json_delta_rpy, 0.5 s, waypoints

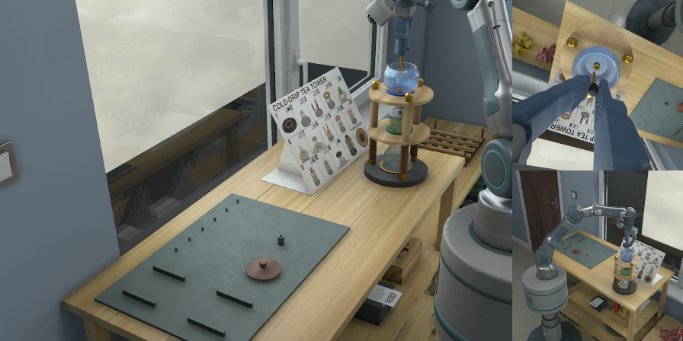R 486 -421 404, -1 0 -100, -13 99 0, 12. Base. Camera -195 1255 946, 52 -72 -46, -82 -57 -4

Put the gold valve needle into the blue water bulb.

{"arm": {"position": {"x": -0.2, "y": 0.9, "z": -15.3}, "rotation": {"roll": -0.1, "pitch": -0.2, "yaw": 0.0}, "grip": 0.03}, "base": {"forward": 0.1, "left": 0.0, "turn_left": 0.0}}
